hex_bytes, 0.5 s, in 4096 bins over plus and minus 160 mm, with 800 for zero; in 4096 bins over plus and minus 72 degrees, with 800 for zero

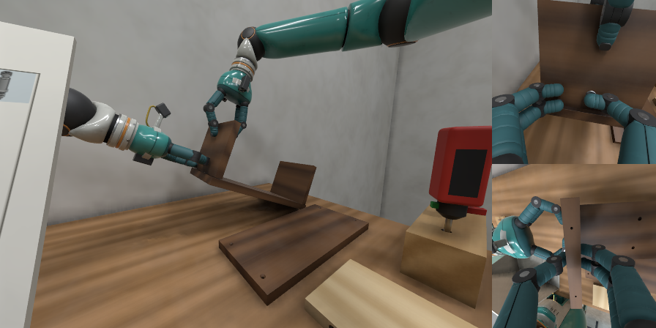R -61 -18 393, -32 92 -22, 77 39 51, 9, tips 0 -13 145, 12 13 146, -12 13 147. L -105 50 392, 70 39 60, 65 -2 -76, 25, tips 0 21 128, 12 -21 131, -12 -21 131. Base. Camera 207, 0 14 99, 100 0 0

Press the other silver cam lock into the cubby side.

800800800800800800FFF8008008008008008008008008007FB7E06F1800800800C98800809815800800800800800800800800800
